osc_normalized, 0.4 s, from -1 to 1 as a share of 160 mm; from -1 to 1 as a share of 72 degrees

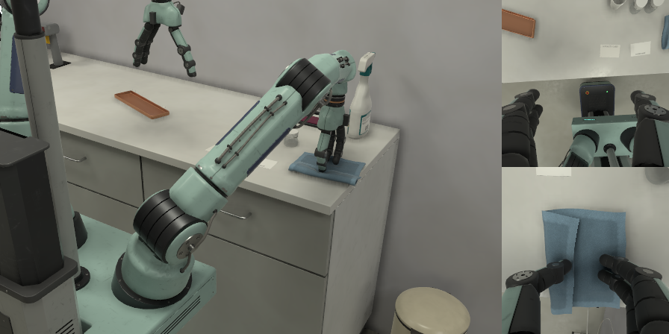R 689 -304 26, -4 0 -100, 100 5 -4, 46, tips 0 -35 177, 15 34 178, -15 34 178. L 513 140 285, 0 0 -100, 0 -100 0, 152, tips 0 92 177, 15 -91 178, -15 -91 178. Camera -684 -843 766, 77 44 -46, 51 -86 2

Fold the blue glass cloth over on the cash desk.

[-0.001, -0.075, 0.000, -0.003, 0.000, -0.533, 0.38, 0.000, 0.000, 0.000, 0.000, 0.000, 0.006, 0.000, 0.000, 0.000, 0.000, 0.000, 0.000, 0.000, 0.000, 0.000, -1.00, 0.000, 0.000, 0.000, 0.000, 0.000, 0.000, 0.000, 0.000, 0.000]
